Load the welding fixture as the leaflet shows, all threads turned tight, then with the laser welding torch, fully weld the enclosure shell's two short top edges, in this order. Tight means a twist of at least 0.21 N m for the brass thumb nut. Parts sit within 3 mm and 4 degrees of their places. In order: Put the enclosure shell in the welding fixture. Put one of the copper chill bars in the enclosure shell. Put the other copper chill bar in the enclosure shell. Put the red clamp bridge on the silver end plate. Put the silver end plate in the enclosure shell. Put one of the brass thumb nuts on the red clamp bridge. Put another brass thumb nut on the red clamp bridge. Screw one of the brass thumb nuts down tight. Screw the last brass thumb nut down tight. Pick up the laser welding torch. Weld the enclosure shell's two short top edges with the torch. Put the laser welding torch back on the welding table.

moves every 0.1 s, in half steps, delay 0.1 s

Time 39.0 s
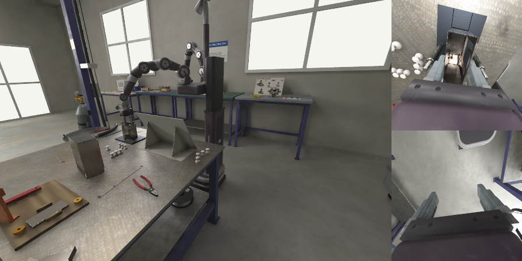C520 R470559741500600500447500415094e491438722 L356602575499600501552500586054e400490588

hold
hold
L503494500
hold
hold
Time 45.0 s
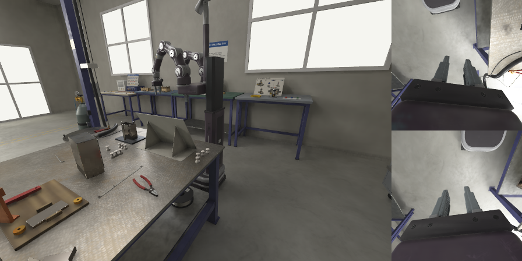C520 R469583740500600500466500406036e479457732 L400553685500600500420500441036e434446650

L503498497 B483498493
B474497490
B465496486
B457495483
B450495480
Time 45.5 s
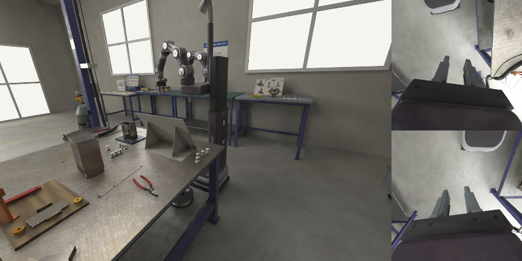C520 R487583735500600500462500408036e496456727 L415553682500600500417500444036e448445646

B443494477
B438494475
B433493473
B430493472
B427493471
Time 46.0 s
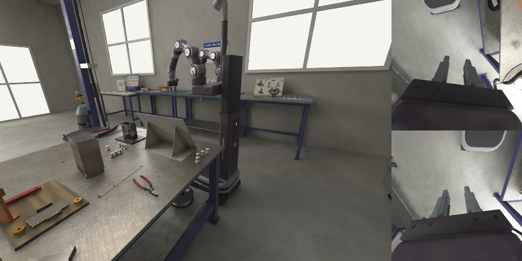C520 R524583722500600500454500411036e532457713 L448553676500600500412500452036e477445637

B427493470
B427493471
B429493472
B431494472
B435494473
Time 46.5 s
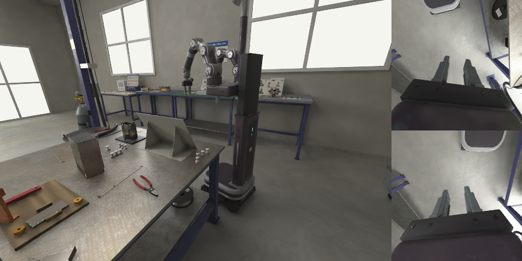C520 R561583705500600500446500416036e565457697 L481553666500600500408500460036e503446626

B440494476
B446494479
B453495481
B461496484
B469497487
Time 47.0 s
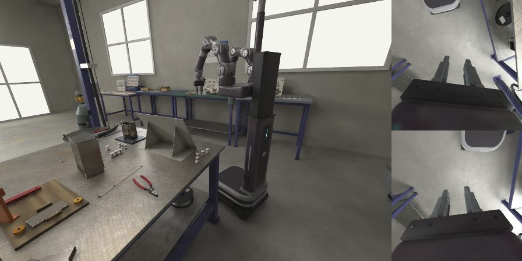C520 R592583687500600500439500421036e595457678 L509553655500600500405500468036e529446613

B478498491
B488498495
B494499498
B491501497
B480503493
